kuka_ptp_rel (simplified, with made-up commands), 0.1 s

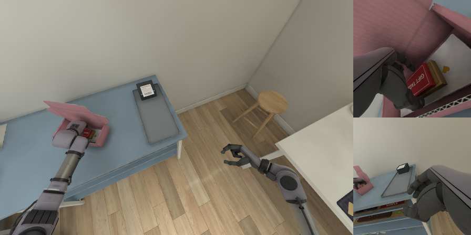R joints -12 40 120 93 -52 7, 401 -197 171, -15 83 -53, 96 26 13, 28, tips 15 26 124, 22 68 125, 5 68 125, -11 40 66, -27 38 59. L joints 0 39 80 10 -43 6, 472 630 42, 1 44 -90, -99 -10 -6, 42, tips 15 -8 124, 24 -85 126, 5 -44 72, -11 -41 64, -27 -38 58. Torso joints 578. Base. Camera 226 9 794, 49 7 -87, 14 -99 0

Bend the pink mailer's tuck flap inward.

R: GRIP(27.3)
L: PTP_REL {A1 -0.22, A2 0.46, A3 0.74, A4 0.30, A5 -0.55, A6 0.25}
L: GRIP(41.2)
